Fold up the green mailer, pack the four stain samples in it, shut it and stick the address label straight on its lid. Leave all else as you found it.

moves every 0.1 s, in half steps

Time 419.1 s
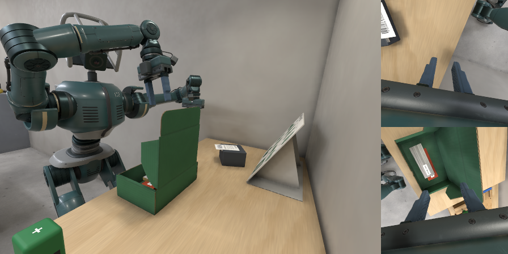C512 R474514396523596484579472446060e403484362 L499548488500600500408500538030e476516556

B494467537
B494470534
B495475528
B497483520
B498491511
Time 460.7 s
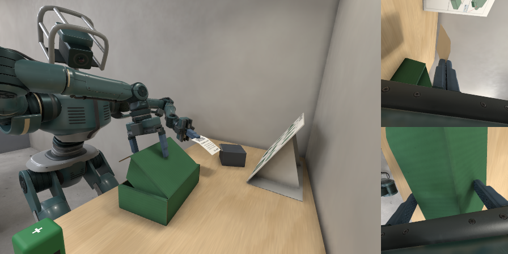C512 R469560393527596488589471464108e404499343 L509555440563517424511402487000e457532553

R502500498500500500494
R504498498500500498487
R504498496500498496500
R504502498498498496492
R504506496495498489500
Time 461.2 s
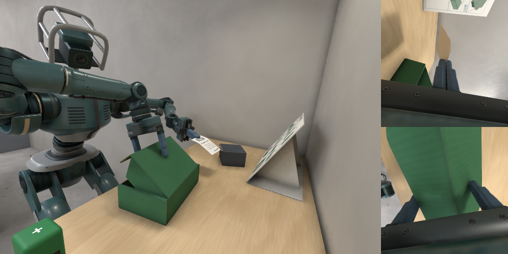C512 R470559392531594488587467465092e403499343 L509555440563517424511401487000e457532553

R502514498495498487490
R504512498494500483490
R502516500493500485500
R502516500495500487500
R504512498495500487493e500496502
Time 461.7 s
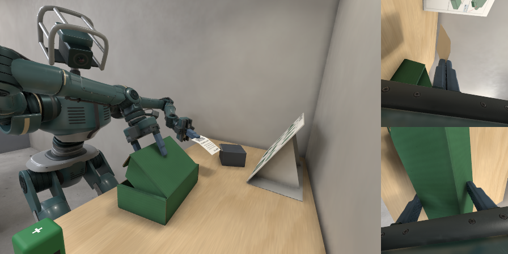C512 R472561391547586481580449468082e402498342 L509555440563517424511402487000e457532553

R506510497495500487500
R504512498495500489494
R506512497495500487500
R504512498495500489500
hold
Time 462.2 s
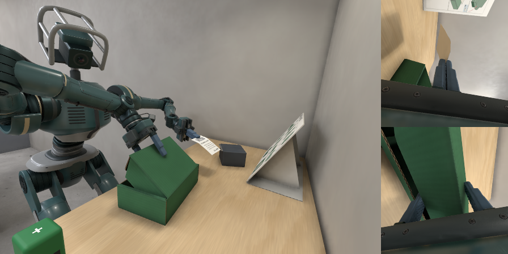C512 R473562391560577476571436471074e402498343 L509555440563517424511402487000e457532553

R502506498500500500500
hold
hold
R500500500500500500500
hold
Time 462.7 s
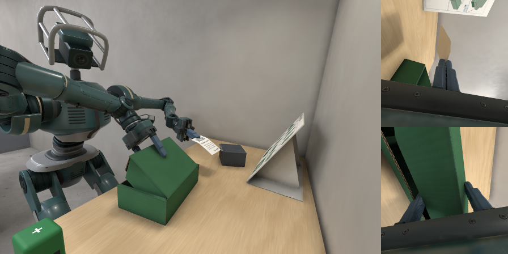C512 R473562391561576476570435472074e402498343 L509555440563517424511402487000e457532553

hold
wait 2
R502502500500500502500
R502504500502500502500 L498500498
R502504500502500502500
L498502498500502500500
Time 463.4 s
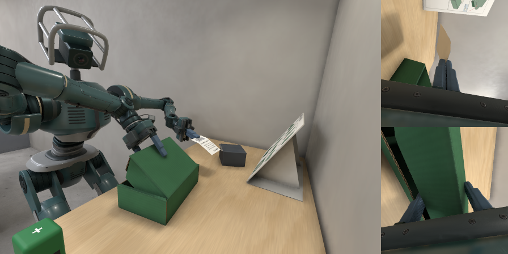C512 R474562391560576476571435471074e402498343 L509555440563517424511402487000e457532553

L500502500
hold
hold
R500508498
R500514500
R500516500502502504500
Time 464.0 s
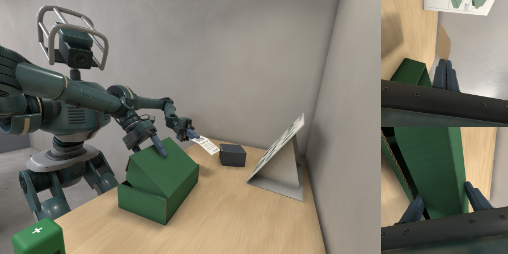C512 R474563391561576476570435472074e403498343 L508555440562517424511401487000e457532553

R500518500
R500520500
R498524500501500506494
R498524500
R496528500503500510500
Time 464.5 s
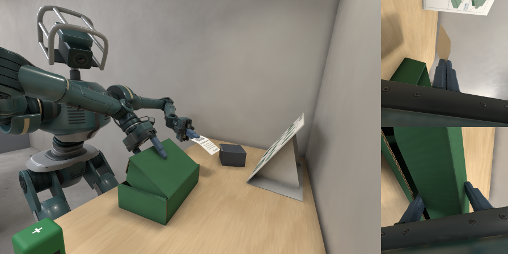C512 R474564391562574475569433472074e403499343 L508555440562517424511401487000e457532553

R494530499506500517500
R494528501508500521490
R494528501508500523500
R490538503512500527500
R490538503511500529500
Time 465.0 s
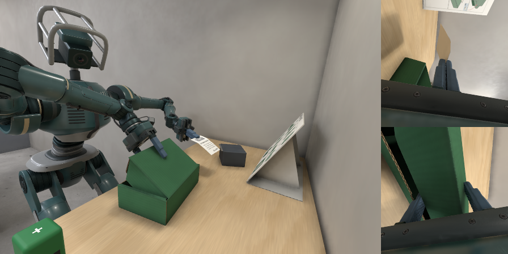C512 R474563391562574475568433472073e403499343 L508555440562517424511401487000e457532553

R490540503511500531500
hold
hold
R494528501508500523505
R498516500506500519510
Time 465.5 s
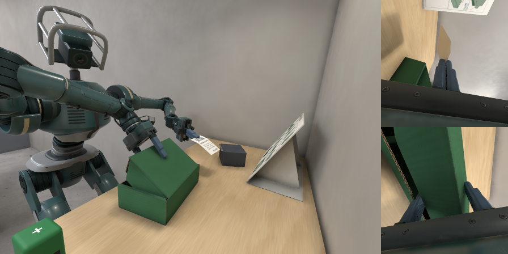C512 R474563391561575475569434471073e403499343 L508555440562517424511401487000e457532553

R500508498505500516504
R509486495503502508497
R506492497505502513500
R506506497508500521504
R508512497510500523500
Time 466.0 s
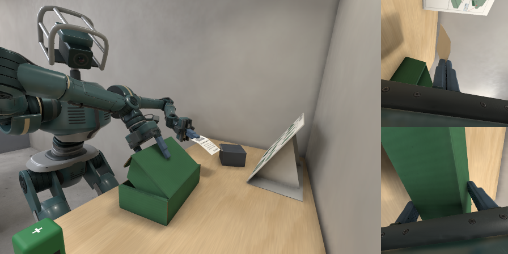C512 R475563390553582478576443469086e403499343 L509555440562517424511401487000e457532553

R508514497510500523505
R506522497510500525500
R508518497508500523500
R506524497508500523500
R504528496510500525500
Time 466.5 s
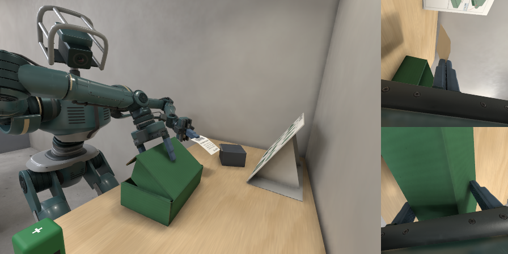C512 R478563389541590483583456466094e405501344 L508555440562517424511401487000e457532553

R500532498508500521510
R496532500506500519497
R498514500503500510490
R494520501505500513490
hold
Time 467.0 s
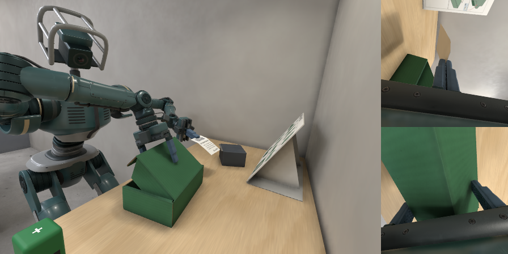C512 R479564389539591485584458465096e406502344 L508555440562517424511401487000e457532553

hold
hold
R492516503505500514506
R494506503503498512510
R494500503e502494504
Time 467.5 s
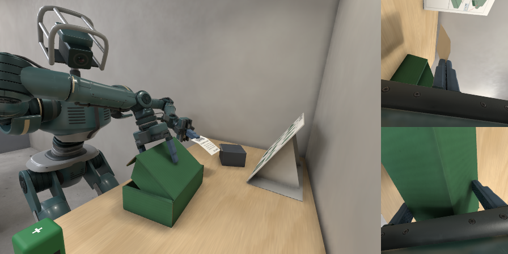C512 R478565389537592485585460466106e406502344 L509555440562517424511402487000e457532553

R496486502503500508504
R494488501503500508500
R492492503505500511500
R487490505505500514500
R485484507506500517500
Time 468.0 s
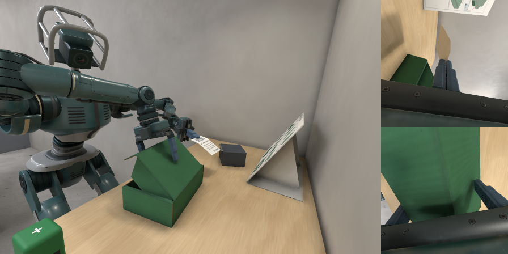C512 R477562390529595488588469464110e406500345 L509555440562517424511401487000e457532553

R487482505508500519500
R490484503508500521500 L500500500
R492490503506500521500
R494494501506500517500
R498498502505500511500
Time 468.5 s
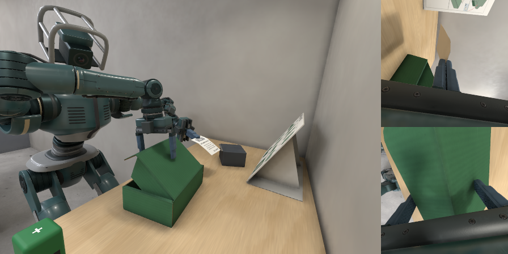C512 R474558391512599495592487463110e408501347 L509555440562517424511401487000e457532553

R500500498501500506500
R502502500500500504500
R502504498
R502504498502500502500
hold
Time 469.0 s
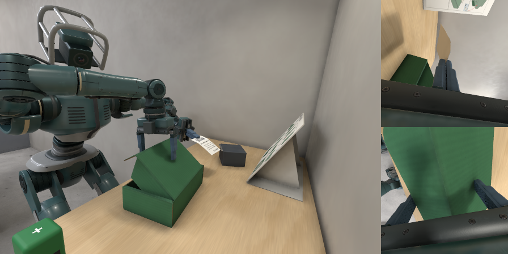C512 R474558391509600497592490463110e409501348 L509555440562517424511401487000e457532553

R500502500500500500500
hold
hold
R502500500500500500495
R502500498500500500490
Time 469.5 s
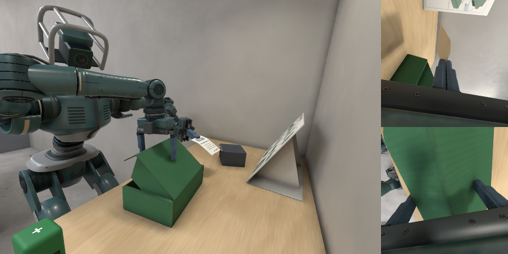C512 R475558390510599496592489463107e409501348 L509555440562517424511401487000e457532553

R500504500498500498500
R500512498498500496500
R502514498497500492500
R504514496495500487490
R506512497493500485490
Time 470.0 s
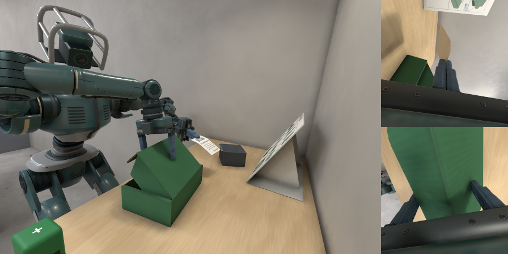C512 R476558390521598492590478463094e407500346 L509555440562517424511401487000e457532553

R502516498493500487490
R504514496493500485500
R504516498495498487490
R508514497495498486500
R504516498493500485492
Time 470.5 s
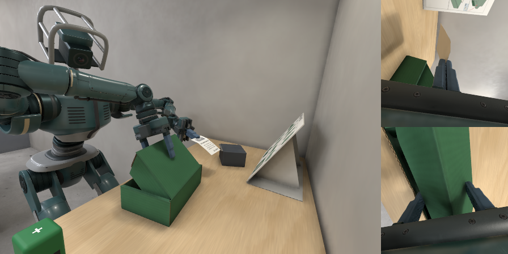C512 R478560389537592485585460466077e405499344 L508555440562517424511401487000e457532553

R508514497494500483500
R508512497494500483492
R511508495494500481500e496494500
R509508495492500481492
R511504495492500479495
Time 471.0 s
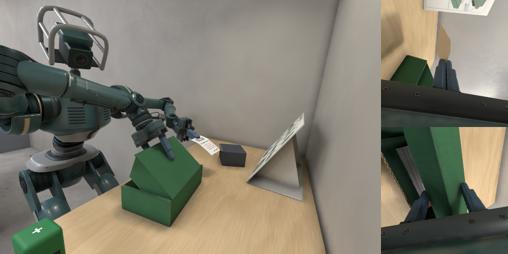C512 R481561388554581478576442470058e404498344 L509555440562517424511401487000e457532553

R508504497492500481500
R508500497494500481495
R508500497494500481490
R506500497494500483500
R502506498493500485500
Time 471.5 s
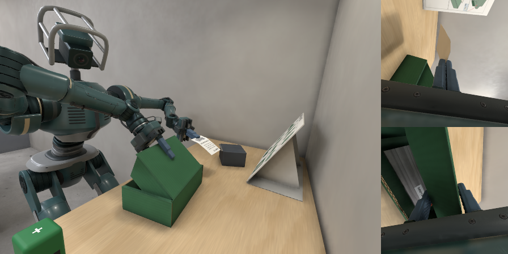C512 R483561387567569473564427474051e404499344 L509555440562517424511401487000e457532553

R504504498497500492497
hold
hold
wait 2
R500500500500500500500
hold
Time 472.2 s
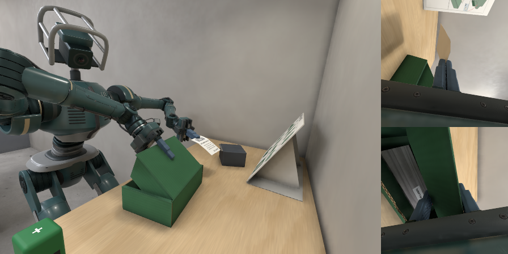C512 R483561387571565472560424476048e404500344 L509555440562517424511402487000e457532553

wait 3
R500502500
R500504500500500502500
hold
hold
R496502502505500514508
R492502503510500527519
R490502503513500533500
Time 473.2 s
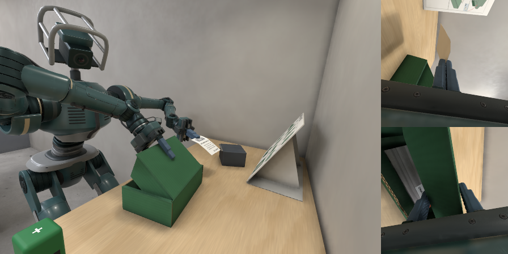C512 R482562387564572474567431473060e404499344 L509555440562517424511401487000e457532553

R490498503513500531514
R489498505511500529500
R487498505512500527506
R485500507512498527500
R487498505510500527506
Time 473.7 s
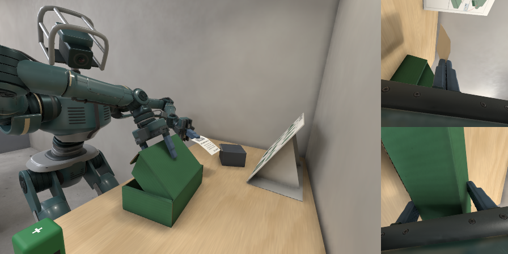C512 R480560388544588483582453467083e404498344 L509555440562517424511401487000e457532553

R485500507510500527500
R489498505510500525506
R490500503508500523500
R494496501506500519500
R492500503506500519500
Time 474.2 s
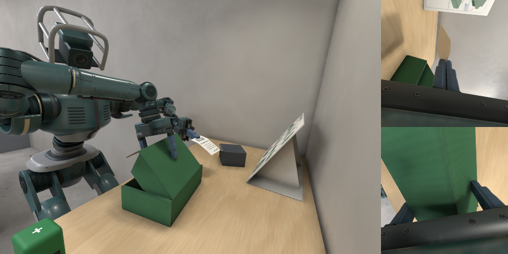C512 R477559389527596489589471465097e406499346 L509555440562517424511401487000e457532553

R490502503506500517500
R492504503505500513500
hold
R494510501
hold
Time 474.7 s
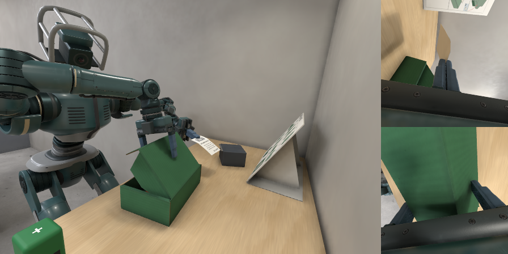C512 R477558390522597492590476464098e406500346 L509555440562517424511401487000e457532553

R494508501501500508508
R496504502
R500494500502500504507
R498488502502500504500
R496490502503500508500
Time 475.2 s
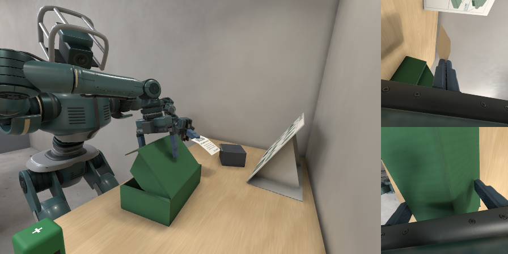C512 R476558390519598493591479464110e407500347 L509555440562517424511401487000e457532553

R494492503505500513500
R492492503505500514500
R490492503505500514500
R487494505505500513500
R487500505
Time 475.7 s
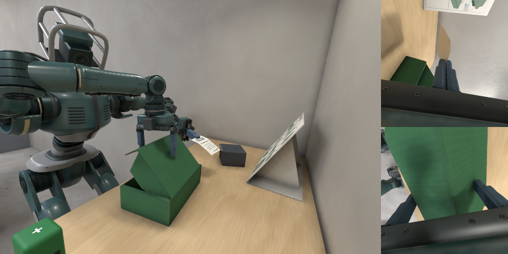C512 R473556391507600497593492463110e408500348 L509555440562517424511401487000e457532553

R490506503
R494512501498500498500
R496514502498500496500
R498514500498500496500
R500512500498500496500
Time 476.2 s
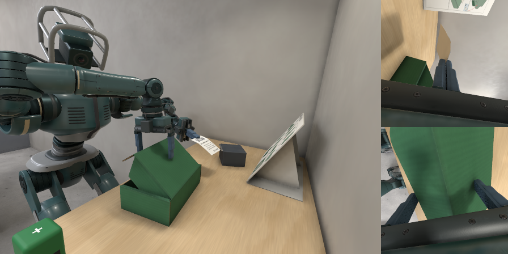C512 R472558392509600496593490464110e408501347 L509555440562517424511401487000e457532553

R500508500
R500504500
hold
hold
R500504498499500494500e494490497
